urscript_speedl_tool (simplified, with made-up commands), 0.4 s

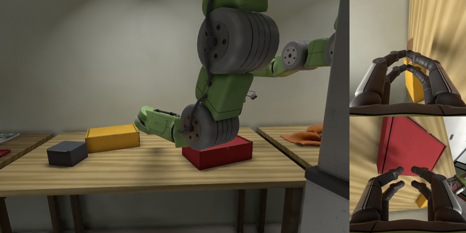R 241 233 965, -43 88 -21, -62 -46 -64, 15, tips 19 -16 147, 18 15 147, -18 15 146, -18 -15 147. L -100 253 932, -3 33 94, 1 94 -33, 0, tips 18 3 146, 18 -8 146, -18 -7 146, -18 4 146. Base. Camera 402, -1 23 97, 100 3 0

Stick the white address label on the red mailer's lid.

right: speedl(in_tool([0.000, -0.001, 0.000, 0.00, 0.00, 0.00]), a=5)
right: rq_move(225)
right: set_thumb([0.000, 0.000, 0.000])
right: set_index([0.000, 0.000, 0.000])
right: set_middle([0.000, 0.000, 0.000])
right: set_ring([0.000, 0.000, 0.000])
left: speedl(in_tool([0.179, -0.015, 0.058, -0.02, -0.24, -0.08]), a=5)
left: rq_move(255)
left: set_thumb([0.000, 0.000, 0.000])
left: set_index([0.000, 0.000, 0.000])
left: set_middle([0.000, 0.000, 0.000])
left: set_ring([0.000, 0.000, 0.000])
set_base([0.000, 0.000, 0.000])
